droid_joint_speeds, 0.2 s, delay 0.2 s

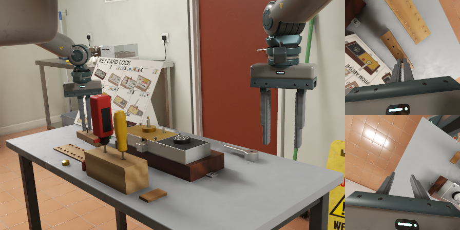R joints 89 53 -119 113 -104 63 -136, 515 -312 144, 0 0 -100, -34 94 0, 56. L joints 59 68 -96 103 -111 60 -79, 470 465 46, 0 0 -100, -87 50 0, 8. Torso joints 930. Base. Camera -209 -780 417, 64 73 -24, 74 -67 -5

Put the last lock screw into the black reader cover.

[0.00, 0.00, 0.00, -0.01, 0.00, 0.00, 0.00, 0.56, 0.08, -0.18, 0.08, 0.40, -0.13, 0.34, 0.54, 1.00, 0.000, 0.000, 0.000, 0.00]
